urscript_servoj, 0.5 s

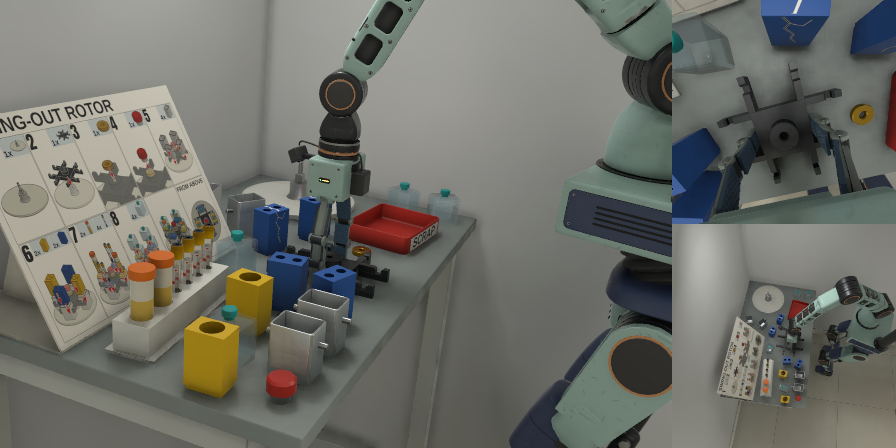R joints -37 46 -5 108 8 27 13, 420 258 22, 0 0 -100, 25 -97 0, 82. Torso joints 398. Base. Camera -206 1130 468, 55 -77 -33, -79 -60 9
servoj([-0.6526, 0.7995, -0.0835, 1.8807, 0.1322, 0.4693, 0.2275])
rq_move(104)
set_torso([0.398])
set_base([0.000, 0.000, 0.0000])

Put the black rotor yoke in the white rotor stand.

servoj([-0.6534, 0.7600, -0.0873, 1.8951, 0.1282, 0.4925, 0.2278])
rq_move(124)
